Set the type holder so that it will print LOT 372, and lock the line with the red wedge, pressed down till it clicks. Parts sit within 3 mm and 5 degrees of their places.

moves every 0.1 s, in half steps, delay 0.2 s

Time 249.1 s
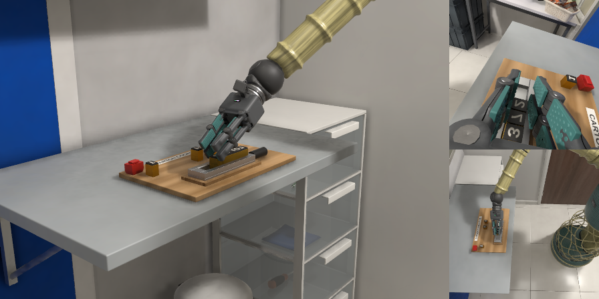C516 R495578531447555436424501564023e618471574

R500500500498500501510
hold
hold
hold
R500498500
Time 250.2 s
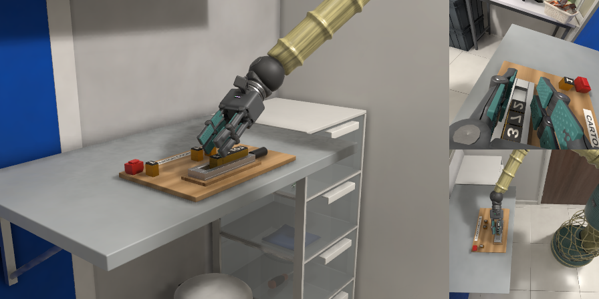C516 R495576531447555435423501564033e619469573

R431498504500496500500
R417500506501496502500
R405500507
R399500508501498502500
R399500508501498502500
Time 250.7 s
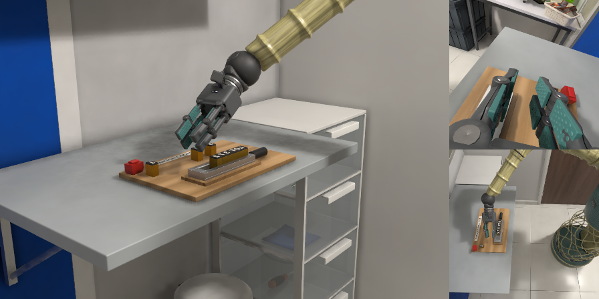C516 R480573532450555433420501561030e608474565

R405502507501498502500
R419500507501498502500
R435500505
R459500503499500502500
R480502501
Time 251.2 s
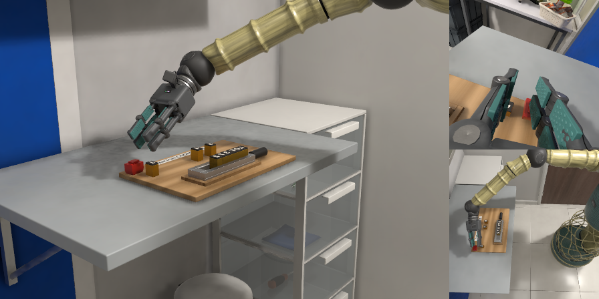C516 R455573535452555432418500558030e590495549

hold
hold
R500498500
hold
hold
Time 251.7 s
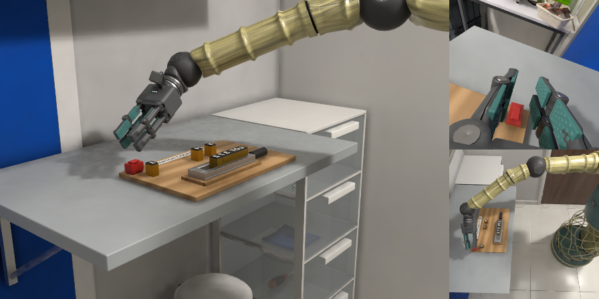C516 R449574535452554431418500558030e587504545

hold
hold
R501500502
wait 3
R502510499500500500490
R503520503
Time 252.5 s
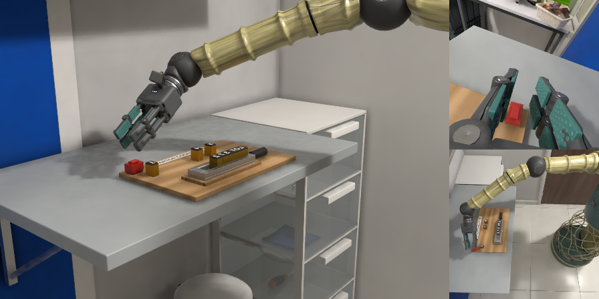C516 R449574536451554431418500558030e587504545

R503526505
R503526503500498500500
R502522499
R499516498
R500510500
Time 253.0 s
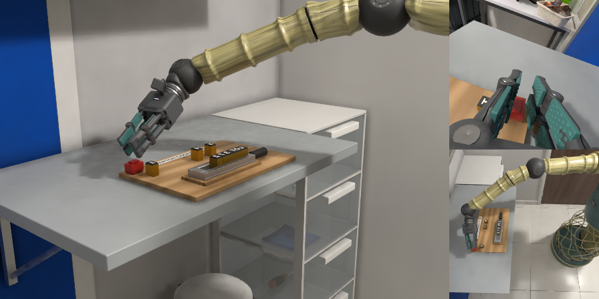C516 R450579536452554431418500557020e586508546

R500506500
R500502500
hold
R500502500500500500490
R500502500500500500490
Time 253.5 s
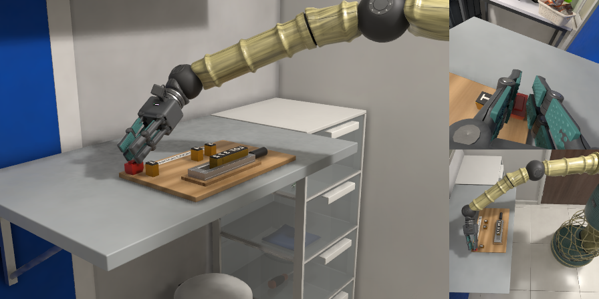C516 R449581536452554431418500557020e586510545

R500502500502500499491
R499502498502500499493
R499502498500500500493
R500502500500500500494
hold
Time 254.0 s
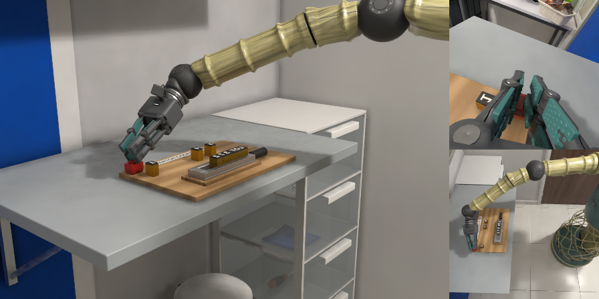C516 R449581536452555431418500557013e586510545

hold
hold
hold
R500484500
R504464499500502500500
R514450496500504500500
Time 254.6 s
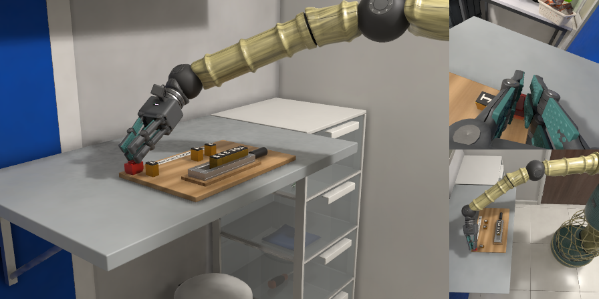C516 R449581536452554431418500557013e586510545

R529448492500504500500
R550462487500504500500
R570478482499504498500
R588490479499504498500
R595498477
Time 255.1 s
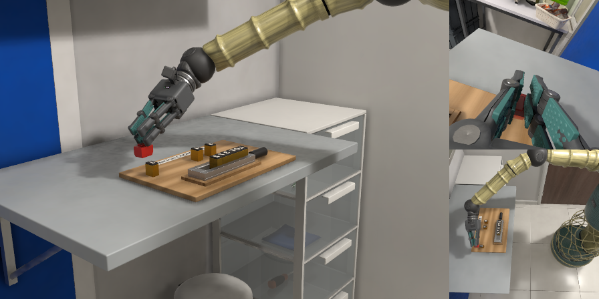C516 R458570534449554433420500560013e592491551

R595504475500502500500
R591508478499504498500
R580512481499504498500
R566514483
R541516489
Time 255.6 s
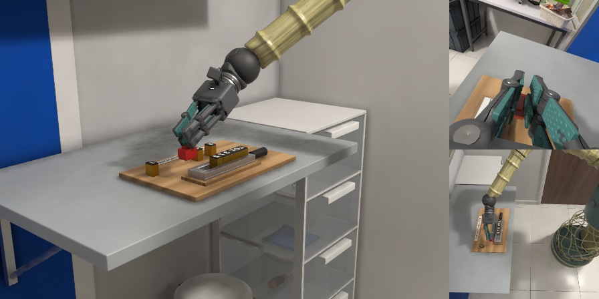C516 R483571528446554436423500564013e610471565

R519512495500500500500
hold
hold
hold
R500500500
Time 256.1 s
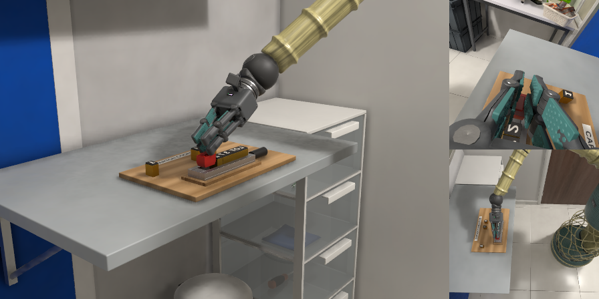C516 R490574526446554436424500565013e616469570

hold
R503506503
R505512505500502500500
R503516505
R503516503
R502520499
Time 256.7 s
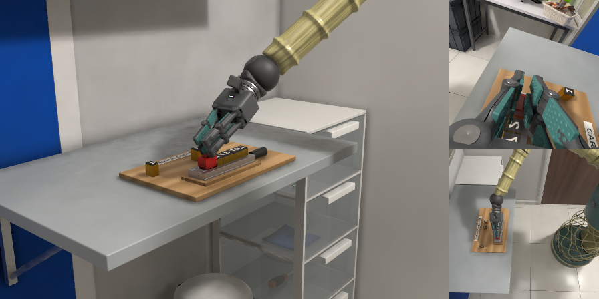C516 R491575526445554436424500565013e616470571

R500522500
R500524500
R500534500
R500540500
R500546500
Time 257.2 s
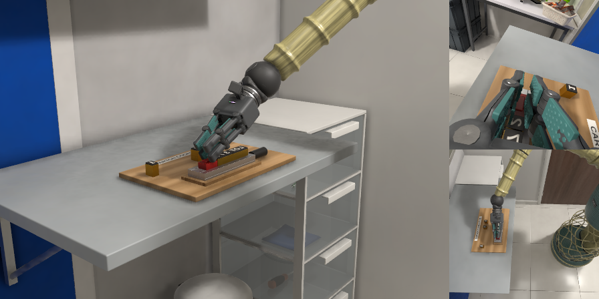C516 R491578527445553436424499565013e616473573

R500546500503500495500
hold
R499536498
R499526498
R499514498
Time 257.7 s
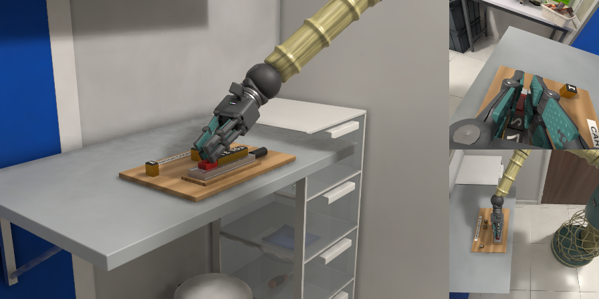C516 R491578527444552436424499565013e616475574

R499504498
R500496500
R500492500
hold
hold
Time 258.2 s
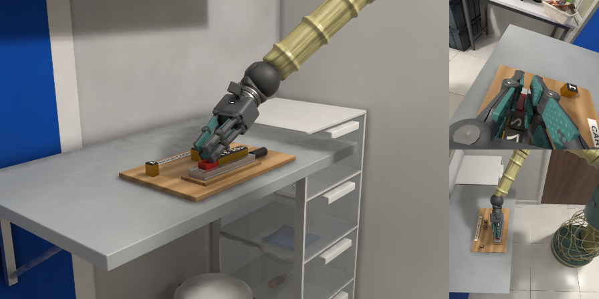C516 R491578527445554436424500565013e616473572

R500494500
R502496499500500500517
R502496499
hold
hold
R500502500500500500510
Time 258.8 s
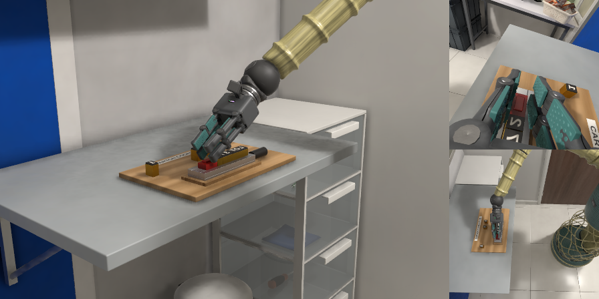C516 R491578527445555436424500565031e616471572

R500490500
R502474501500500500530
R508452506
R511434511500500500540
R515418519500500500528
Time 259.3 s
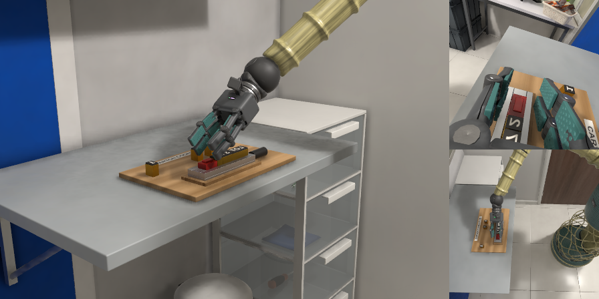C516 R491575527445554436424500565052e617470571

R521414523500500500529
R520422522
R518436520
R512458515
R506478509
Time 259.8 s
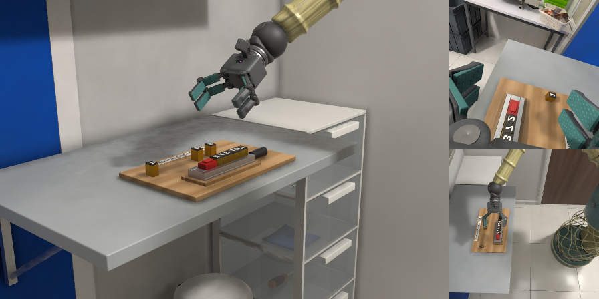C516 R496554532445554437425500566112e626454570

R502490501
hold
hold
hold
hold
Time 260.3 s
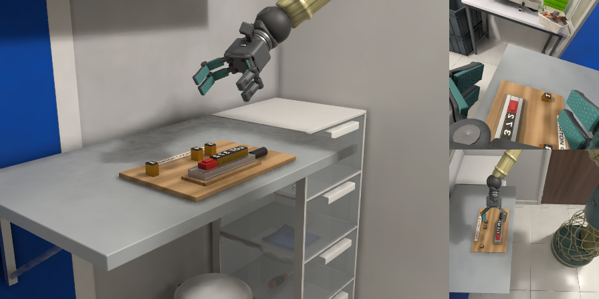C516 R498548534445554437424500565112e629450569

hold
hold
hold
hold
hold
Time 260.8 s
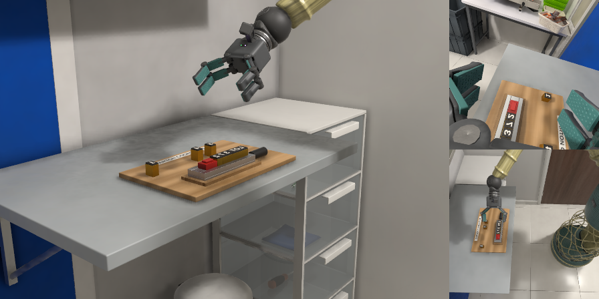C516 R498548534445554436424500565112e629450569

hold
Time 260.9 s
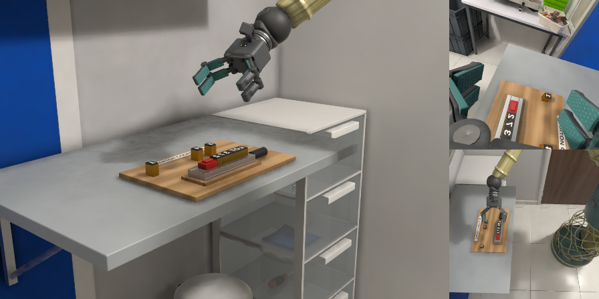C516 R498548534445554436424500565112e629450569

R499500498
hold
hold
R500500500
done
